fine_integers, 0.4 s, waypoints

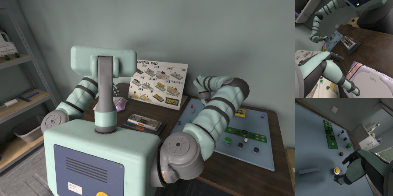R 578 -312 790, 0 0 -100, -87 -50 0, 25, tips 13 13 104, 13 66 105, 5 37 62. L 583 306 879, 0 0 -100, 13 99 -1, 81, tips 13 10 103, 18 -89 104, 3 -90 105. Base. Camera -127 -263 1342, 78 34 -52, 35 -93 -9
57799,-31200,79048,-27193,15680,-13,2533,1271,1321,10429,1271,6569,10517,508,3659,6233,58302,30613,87911,-2114,-31322,76,8060,1270,1032,10331,1782,-8901,10427,342,-8950,10525,0,0,0

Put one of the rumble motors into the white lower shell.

57825,-31150,77312,-27196,15687,-19,1709,1280,2009,10434,1277,5811,10519,508,3690,6257,58330,30599,87889,-2115,-31319,62,8060,1270,1032,10331,1782,-8901,10427,342,-8950,10525,-9,-2,1
